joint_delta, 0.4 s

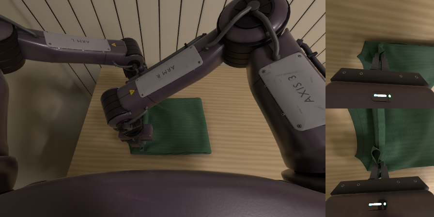R joints 105 -12 -114 103 -64 9 23, 305 86 52, 1 -6 -100, 0 -100 6, 6. L joints 103 21 -122 91 -59 12 -21, 505 88 48, 0 -6 -100, 0 -100 6, 5. Torso joints 705. Base. Head 0 58. Camera 125 1 601, 53 0 -85, 0 -100 0

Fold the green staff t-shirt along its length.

R481466489456505499494501 L492517489503511491485495 B500500500 E499500
